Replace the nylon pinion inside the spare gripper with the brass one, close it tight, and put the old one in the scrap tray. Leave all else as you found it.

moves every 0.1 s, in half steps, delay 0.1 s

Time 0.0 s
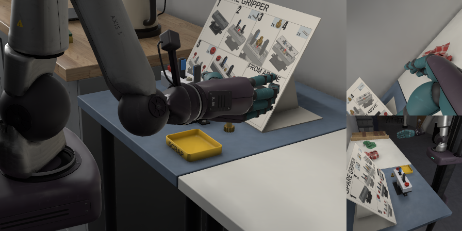C523 R528581494524512596597499476096t515488623i521606624m504606625r487607622l472604602e454501472

hold
B497504502
R499500498 B490513507
B481526514
B473537519
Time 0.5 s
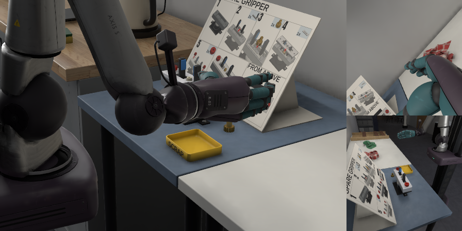C523 R525582497523512597597500477096t515488623i521606624m504606625r487607622l472604602e451501473

B468544522
R496498502 B467546524
B469543523
B474536519
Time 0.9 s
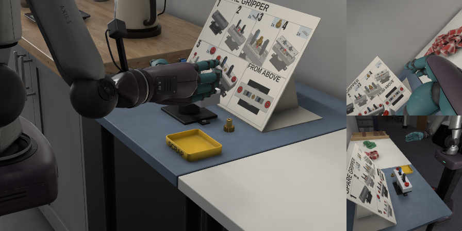C523 R502581515516512598599499484096t515488623i521606624m504606625r487607622l472604602e432501485

B481525514
B490513507
hold
hold
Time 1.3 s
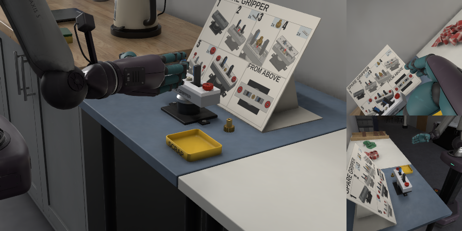C523 R489581523513512598599499487096t515488623i521606624m504606625r487607622l472604602e419501493

hold
hold
hold
hold
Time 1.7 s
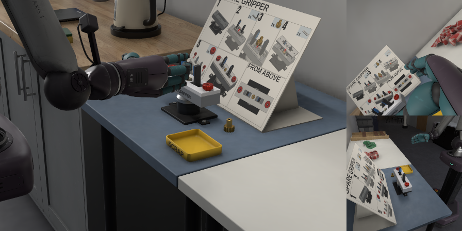C523 R491581523513512598599499487096t515488623i521606624m504606625r487607622l472604602e419501492

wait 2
Ri499500500m500490500r500497501
Ri497500500m500466493r500476499l501488505
Ri495500500m501445471r501442481l505457504
Ri495500500m502450457r502440455l507437481
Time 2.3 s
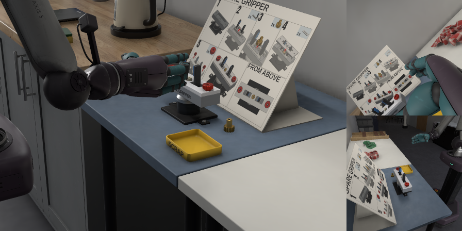C523 R490581523513512598599499487096t515488623i520606624m504593625r487600623l472602604e419501493

Rm502472461r502461450l505449456
Rm501492479l503477458
Rm501497492r501499488
Rm500500495l500502493
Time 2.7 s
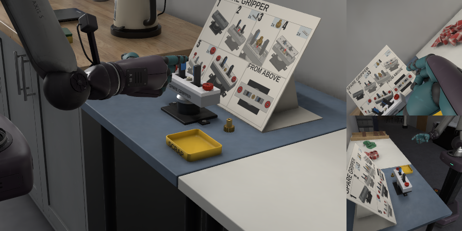C523 R490581523513512598599499487072t515488623i515605624m506544580r489540573l478537569e419501493

Rm500500496r501500498l500501496
Rr500500496l500500496
hold
Rt500502501i500496501
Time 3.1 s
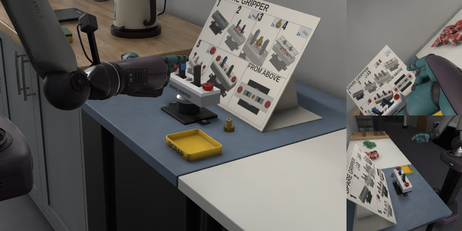C523 R490581523513512598599499487072t515488623i515605624m506544575r490540568l478539561e419501493

R503502505498496501500t500512502i500483502
R509504514494490501500t500512501i500483501
R518508529487480502500t500513501i500487501
R524510541481472502500i500489500
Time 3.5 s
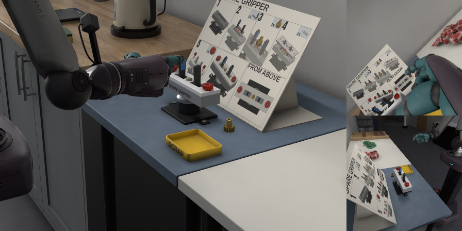C523 R491581523511513599599499489057t515495624i515591626m506544575r490540566l478539559e419501493

R530512552476466505500i500488500
R531514556473464504500t500502498
R533516559472464502500t500507499
R533516559470464499500t500510500i500497500
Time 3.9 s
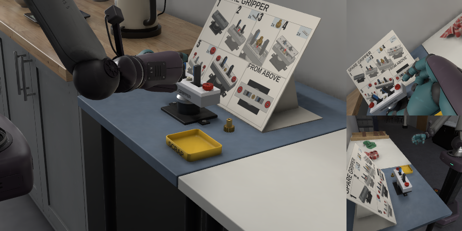C523 R495584531494524597600501506042t515504625i515578625m506544575r490540566l478539559e423502493

R534516561470464497500t500511500
R535514563469466495500t500501500i500497500
R533514564468466493500t501518497i502479495m500500498r500501498l500501499
R534514566467468491500t500504500i500499500m500500499r500501500l501500500
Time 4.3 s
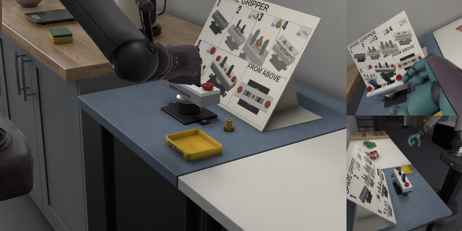C523 R500587540475540588597503526030t515514625i515575625m506544574r490540566l478539559e428503494

R534514566468468489500t499504500i499504501m500500501
R535514568469470486500t499496501m500500501r500500501l500500501
R534516570468470484500
R535514572469472482500
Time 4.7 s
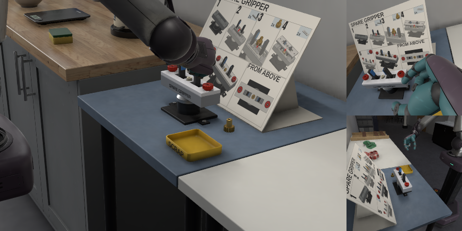C523 R505590550463556574591505542023t515520624i515573626m506543574r490540566l479539560e434505497

R535514572470472479500
R536512574470474475500
R532512571474476475500
R529510566479480475500
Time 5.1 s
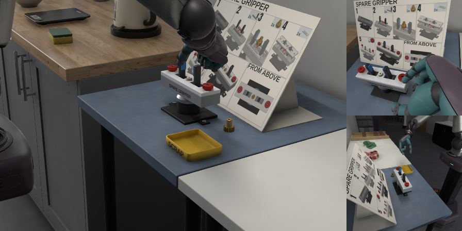C523 R511594561459572556583504555024t515519624i515574626m506543574r490540566l478539560e440507502

R523508553483484479500
R517506540487488482500
R510502526492492488500
R504500513
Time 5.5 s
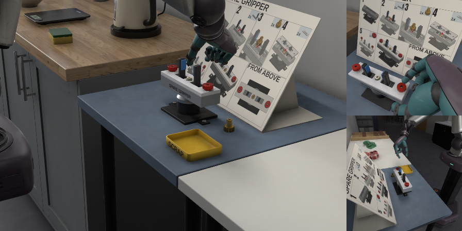C523 R515596571463582544577501564024t515519624i515574626m506543574r490540566l478539560e443509507

R500500504498498496500
hold
hold
R499498498
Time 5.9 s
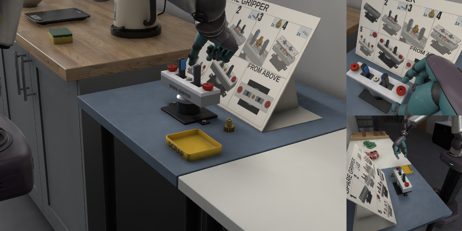C523 R516596572465584541576500565024t515519624i515574626m506543574r490540566l478539560e443509508

hold
hold
R498498496
hold
hold
R498498496
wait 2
R504506503t500504499i500495499
R507516510t501514498i502485497m500500498r500500498l501500498
R512528521t501508499i501492499m500500499r500500499l501500499
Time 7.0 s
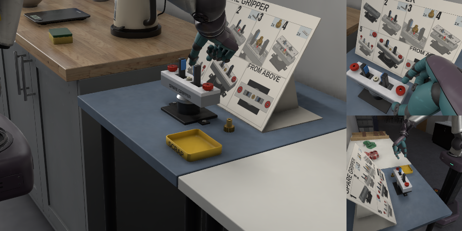C523 R516596572465584541576500565021t515521624i515571625m506543574r490540566l478539560e443509507

R515538526t501517496i502484496m500500498r500500497l500500498
R517544530t500494501i499508501m500500501r500500501l500500501
R516548528t499492502
R514550524m500500502e543528510
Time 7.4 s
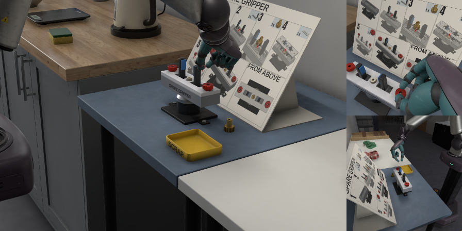C523 R519603577464584541576500565008t516531623i516563624m506543573r490540565l479539559e448512510

R511550519i499504501
R507544510t500499500
R503536505
R500528500
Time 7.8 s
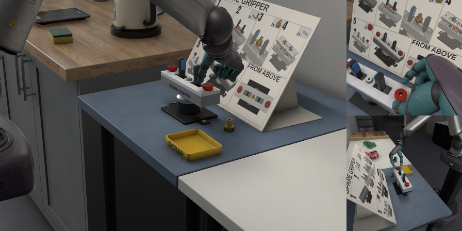C523 R521610580464584541576500565019t515523625i515571625m506543574r490540566l479539560e454516511

R501522497
R509514487
R515506475
R501502462
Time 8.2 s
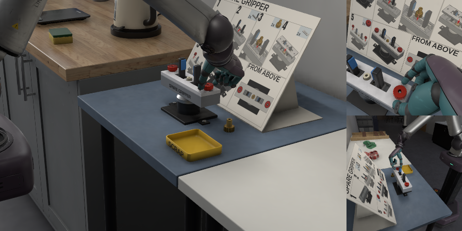C523 R522614579465584541576500565019t515523624i515571626m506543574r490540566l479539560e456518512

R484500459
R476498487
R476498520500498500500
R466498536
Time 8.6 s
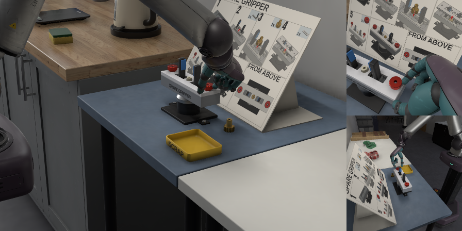C523 R521614575465584542576500565020t515523624i514572626m506543574r490540566l479539560e456517510

R457500539
R482500551i502495500
R523500558i502491499
R544498527i501494499
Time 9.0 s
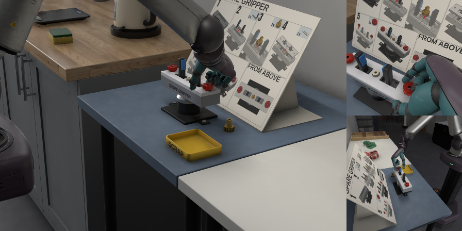C523 R517614582464584541576500565020t515523624i515572626m506543574r490540566l479539560e454516512

R540500490i500499500e523516498
R537498467i499501500
R541496460
R513496449
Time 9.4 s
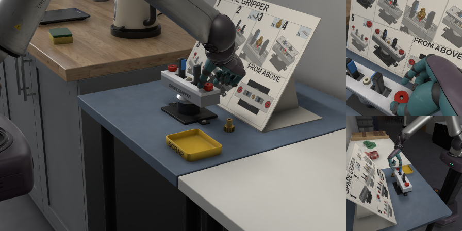C523 R523614582464584541575500566023t518518625i515570625m506543574r490540566l479539560e458519513

R472498442t496507499
R454498469t498505499
R457496507t500501500
R458498529
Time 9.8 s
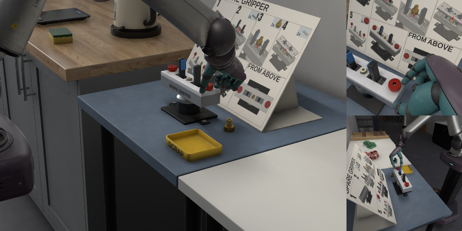C523 R521614575465584541576500565018t514524624i515571625m506543574r490540566l479539560e456517510

R453500536i501499500
R482500551i502496500
R523500558i502491500e526524527
R544500527
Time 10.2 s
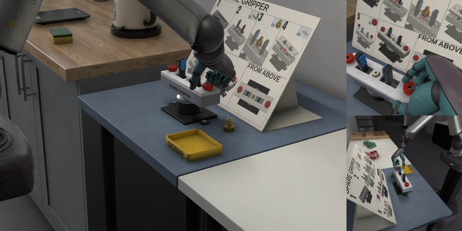C523 R517614582464584541576500565020t515523625i515573626m506543574r490540566l479539560e454516512

R540500490i500499500
R539498466
R543496459
R513498449
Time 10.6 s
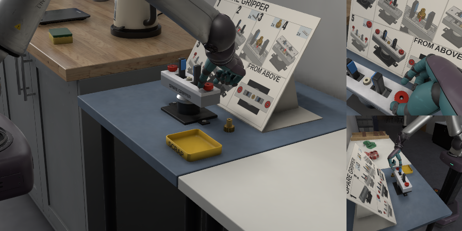C523 R523614582464584541575500566023t518518625i516570626m506543574r490540566l479539560e458519513

R472498442t497507499
R452498470
R457496507t500501500
R457500530
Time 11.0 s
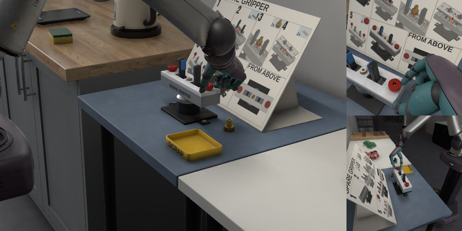C523 R521614575465584541576500565019t514523624i515571626m506543574r490540566l479539560e456517510

R449500531
R449500523
R464500508i501491499
Ri500491499
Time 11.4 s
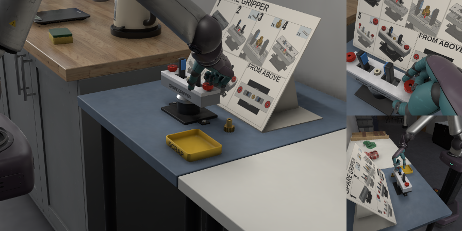C523 R515614580464584541576500566021t515523625i515575626m506543574r490540566l479539560e453515511

Ri500494499
hold
hold
R533500526e526520512
R562500546i499500500
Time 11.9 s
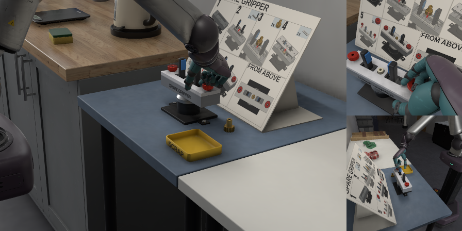C523 R514614580464584541575500566018t515523625i516568625m506543574r490540566l479539560e452515511

R564500527501502502500i499502500
R544500490i499503500
R539498466
R543496459i500502500
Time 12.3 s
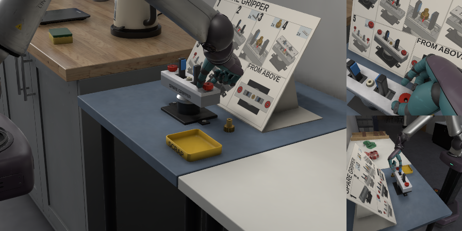C523 R522615584463584541575501566021t517520625i515568625m506543574r490540566l479539560e458519514

R513498449t497505499
R472498442t497508498
R451496468t499505499
R457496507t500501500
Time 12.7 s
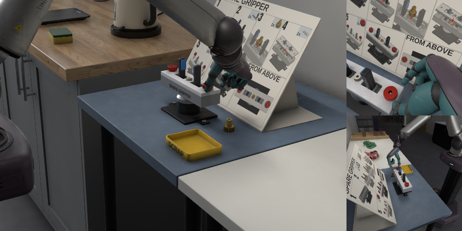C523 R525615577464583542576501565019t515523624i515570625m506543574r490540566l479539560e458519511

R457498530t501499500e483490502
R456500537
R482500551500498500500t500499500i501497500
R523500558i502493500
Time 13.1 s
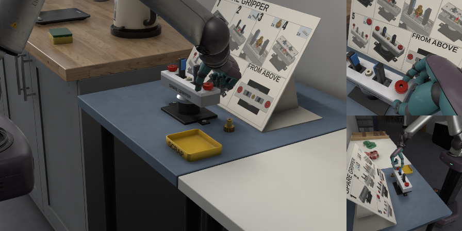C523 R519614579464584542576500564022t515523624i514577625m506543574r490540566l479539560e455516510

R543500528i501494500
R540500490i500499500
R539498466
R543496459
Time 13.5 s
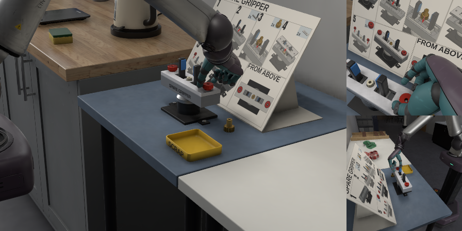C523 R522615585464584541576501566021t517521625i516570625m506543574r490540566l479539560e457519514

R514496447
R473498440t497508499e481478465
R453498467
R457498507t500501500
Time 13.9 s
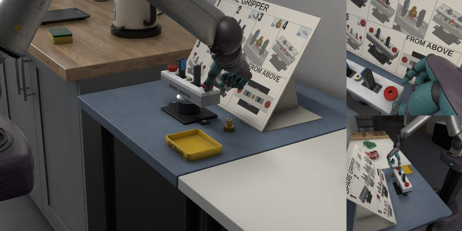C523 R525614577464584541576500565020t515522624i515571625m506543574r490540566l479539560e458519511

R458498532
R456500537
R483500548
R523500558i501493499
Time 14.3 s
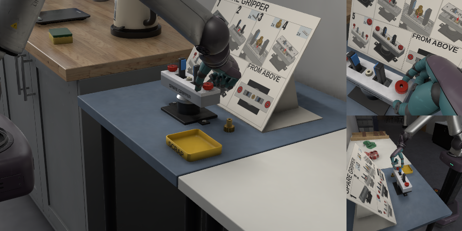C523 R519614579465584542576500565022t515523624i514577626m506543574r490540566l479539560e455516510

R543500528i500495500
R540500490i500499500
R539498466
R543496459
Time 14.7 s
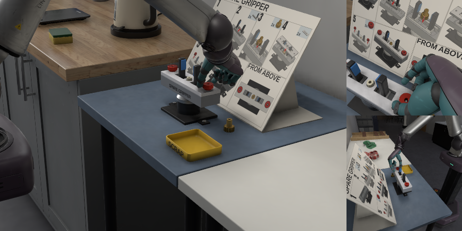C523 R522615584464584541576501565021t517521625i515570625m506543574r490540566l479539560e457519514

R515496448e506498475
R473498440t497508499e483478464
R453498467
R455496508t500501500
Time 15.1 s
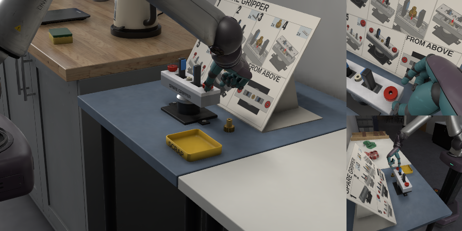C523 R525614577464584541576500565020t515522624i515571625m506543574r490540566l479539560e458519511

R458498532
R456500537
R483500548
R524500555i501493500
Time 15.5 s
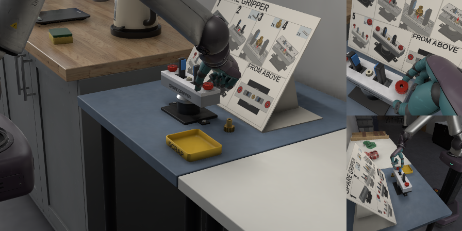C523 R518614579465584542576500565022t515523624i514577626m506543574r490540566l479539560e455516510

R543500528i500495500
R540500490i500499500
R539498466
R543496459e524514486
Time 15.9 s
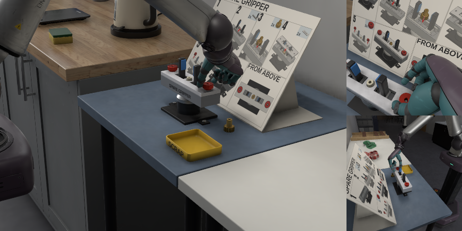C523 R522614584464584541576501566021t517521625i515570626m506543574r490540566l479539560e457519514

R513498449e506498475
R474498441t497508499e483478464
R454498469
R457496507t500501500
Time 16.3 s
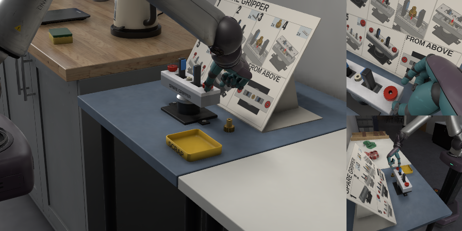C523 R526614578464584541576500565021t515521625i515570625m506543574r490540566l479539560e458519511

R457498530
R449500531
R450500520
Ri501492499
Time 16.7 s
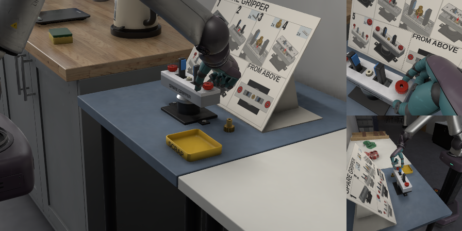C523 R518614579465584542576500565022t515523624i514577626m506543574r490540566l479539560e455516510

Ri501490499
hold
Ri500494499
hold
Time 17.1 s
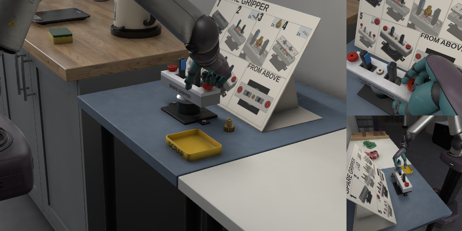C523 R514614580464584542576500565019t515523624i516571625m506543574r490540566l479539560e453515510

R517500512
R547500537
R562500537
R549498505500500500500i499501501
